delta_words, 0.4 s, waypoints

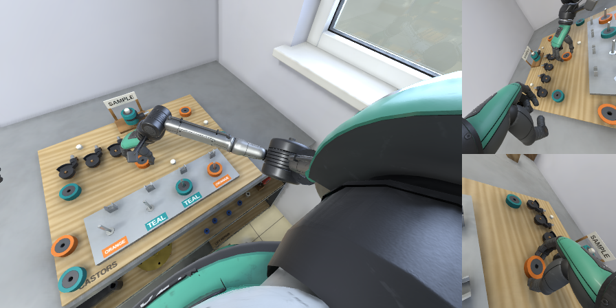R -277 524 341, -1 100 0, -97 -1 24, 47, tips 15 15 125, 24 78 126, 7 76 126, -10 40 66, -21 40 59. L -515 399 155, 1 100 -1, -26 0 -97, 12, tips 17 -28 107, 17 -66 108, 7 -44 74, -10 -40 66, -22 -39 59. Base. Camera 554, 4 81 58, 100 -5 0

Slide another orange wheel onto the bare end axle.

R up 3 close 17t500503499i500496499m500496499r500500500l500500500 L right 0 close 1t500501500i501500500m500500500r500500500l500500500 B500500500
